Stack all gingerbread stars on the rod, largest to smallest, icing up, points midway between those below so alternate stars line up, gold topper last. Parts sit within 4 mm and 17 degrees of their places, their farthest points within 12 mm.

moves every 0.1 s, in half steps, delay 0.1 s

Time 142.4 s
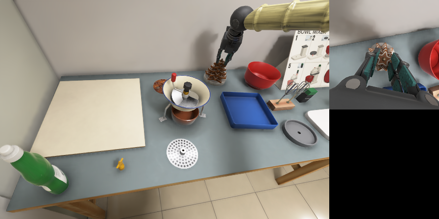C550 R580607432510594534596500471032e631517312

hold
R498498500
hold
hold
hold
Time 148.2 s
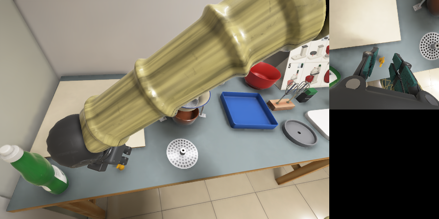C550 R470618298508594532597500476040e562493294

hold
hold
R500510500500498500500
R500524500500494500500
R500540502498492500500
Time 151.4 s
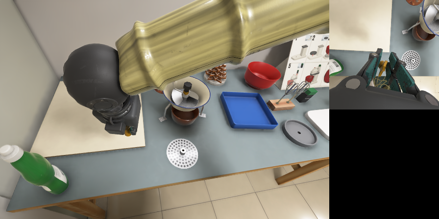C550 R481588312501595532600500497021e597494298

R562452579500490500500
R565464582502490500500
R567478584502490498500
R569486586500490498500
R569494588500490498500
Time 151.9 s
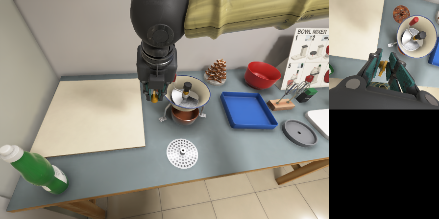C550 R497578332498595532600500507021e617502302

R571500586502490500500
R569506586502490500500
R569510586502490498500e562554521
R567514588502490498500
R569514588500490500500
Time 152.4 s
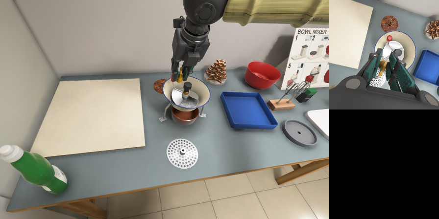C550 R518578359494595532598500518021e639519309

R569514584500490500500
R569514584502490498500
R567514586502490498500
R567514584502490498500
R569514584502490500500
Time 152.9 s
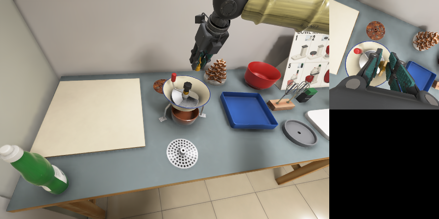C550 R535582380491595531596500526021e649530312

R569514586502488500500
R567514586500488498500
R567514584500490498500
R567512584502490500500
R569512584502490500500
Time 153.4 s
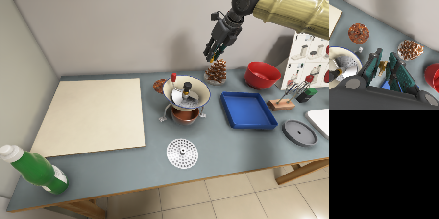C550 R556586406488595529593500538021e658542315

R569512586502490500500
R565514584502490498500
R560518577502492498500
R551522566502492500500
R538530551
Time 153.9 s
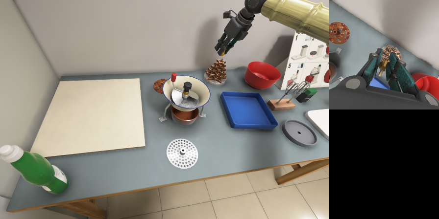C550 R574591429485595528589500546021e657549319

R525532534
R513526515
R502516504
R498508500
hold
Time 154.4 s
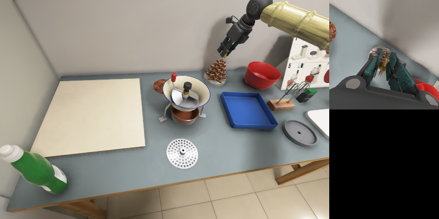C550 R580598436484595528588501547021e657552321

hold
hold
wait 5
R496498498
hold
hold
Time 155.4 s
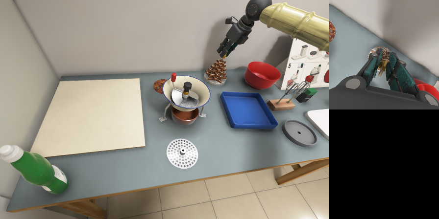C550 R579598436484595529588500547021e657552321

hold
R498504498
R496510498
R498512498
R498512500
R498508500
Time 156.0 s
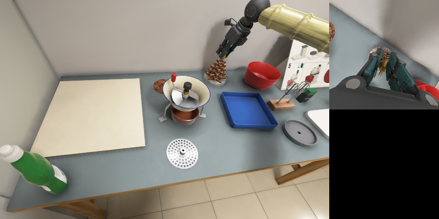C550 R579600436484595529588500547021e657553321

hold
hold
hold
hold
R498502496
R498508496
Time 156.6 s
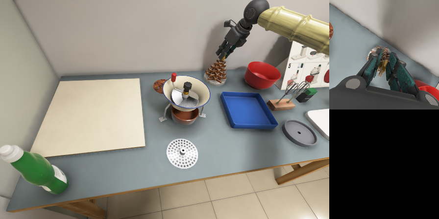C550 R579602436485595529588500547021e658553321

R496512498500500500500
R496510498
R496504498
hold
hold
R496498498500500500519
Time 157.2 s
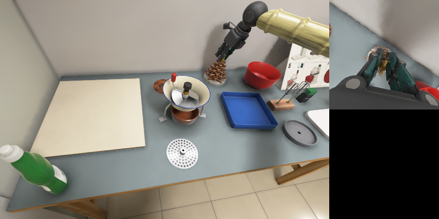C550 R579604436485594529588500547021e658554321

hold
R498496498
hold
R500498498
hold
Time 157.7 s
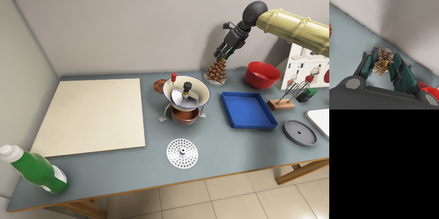C550 R579604436485594529588500547040e658554321

hold
hold
R498488498
R498476498
R500456496
R500440496
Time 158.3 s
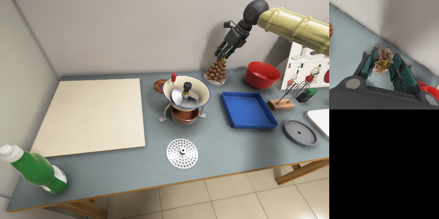C550 R579600436485594529588500547040e658552321

R501430494
R501426492
R505420482
R512418473
R519424465
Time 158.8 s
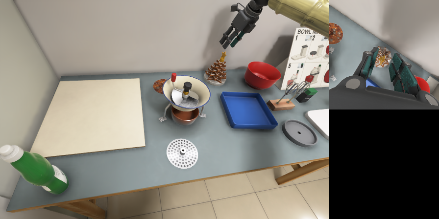C550 R580581433485594529588500547040e657546317

R519438463
R512460471
R505476482
R501490492
hold
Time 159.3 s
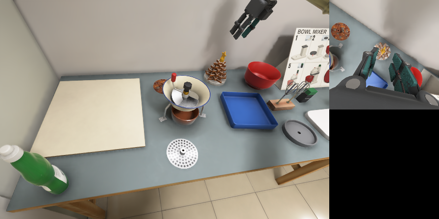C550 R584569426485594529588500547040e660544314

hold
R498498500
hold
hold
hold
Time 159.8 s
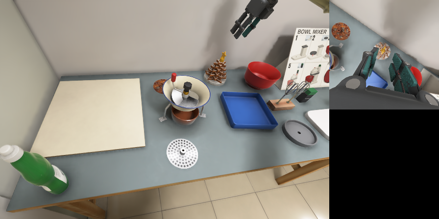C550 R584568426485594529588500547040e660544313

hold
hold
hold
hold
hold
